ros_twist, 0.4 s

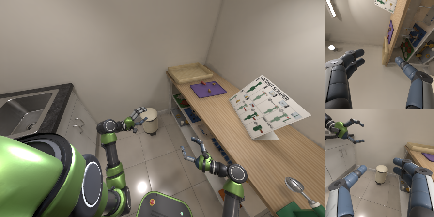R 416 -38 974, 66 74 -9, 74 -64 21, 60, tips 0 -39 145, 12 38 146, -12 38 146. L 522 265 1014, 84 -54 1, 0 -1 -100, 70, tips 0 44 145, 12 -42 147, -12 -42 147. Base. Head 16 46. Camera 107 23 1550, 67 19 -72, 28 -96 0

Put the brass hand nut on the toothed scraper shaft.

right_twist: {linear: {x: 0.000, y: -0.002, z: 0.000}, angular: {x: 0.00, y: 0.00, z: 0.00}}
right_gripper: {position: 0.060}
right_thumb: {thumb_x: 0.000, thumb_y: 0.000, thumb_z: 0.000}
right_index: {index_x: 0.000, index_y: 0.000, index_z: 0.000}
right_middle: {middle_x: 0.000, middle_y: 0.000, middle_z: 0.000}
left_twist: {linear: {x: -0.001, y: -0.002, z: 0.001}, angular: {x: 0.00, y: 0.00, z: 0.00}}
left_gripper: {position: 0.070}
left_thumb: {thumb_x: 0.000, thumb_y: 0.000, thumb_z: 0.000}
left_index: {index_x: 0.000, index_y: 0.000, index_z: 0.000}
left_middle: {middle_x: 0.000, middle_y: 0.000, middle_z: 0.000}
cmd_vel: {linear: {x: 0.245, y: 0.050}, angular: {z: 0.159}}
head: {pan: 0.00, tilt: 0.00}
